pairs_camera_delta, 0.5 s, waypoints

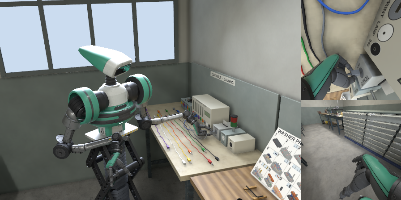R -151 403 1275, 47 87 -16, -70 26 -67, 72, tips 15 -12 123, 15 106 124, 6 43 74, -10 40 66, -22 39 60. L 444 238 1843, 87 16 -47, 2 -96 -28, 5, tips 15 -33 124, 16 -60 125, 7 -45 63, -10 -43 56, -22 -42 51. Base. Camera 850, -5 -95 -30

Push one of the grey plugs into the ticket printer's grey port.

R: position x=+1 y=+0 z=+0 grip=-1 thumb thumb_x=+0 thumb_y=+0 thumb_z=+0 index index_x=+0 index_y=+0 index_z=+0 middle middle_x=+0 middle_y=+0 middle_z=+0 ring ring_x=+0 ring_y=+0 ring_z=+0 little little_x=+0 little_y=+0 little_z=+0 | L: position x=+5 y=-5 z=+1 rotation rx=+0.3 ry=-0.2 rz=+1.0 grip=-5 thumb thumb_x=+4 thumb_y=-24 thumb_z=-10 index index_x=+4 index_y=+25 index_z=-11 middle middle_x=+0 middle_y=+0 middle_z=+0 ring ring_x=+0 ring_y=+1 ring_z=+1 little little_x=+0 little_y=+0 little_z=+0 | base forward=+0 left=+0 turn_left=+0.0
